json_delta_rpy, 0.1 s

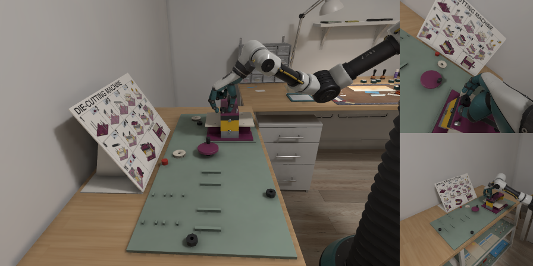R 543 -503 143, 1 1 -100, 83 -55 0, 31, tips 15 24 125, 24 69 125, 6 70 125, -10 40 63, -21 39 57. Base. Camera 974 222 455, -37 -82 -44, -90 43 -4

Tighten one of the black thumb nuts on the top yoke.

{"arm": {"position": {"x": -0.2, "y": -0.1, "z": 1.0}, "rotation": {"roll": -0.1, "pitch": 0.5, "yaw": -0.5}}}
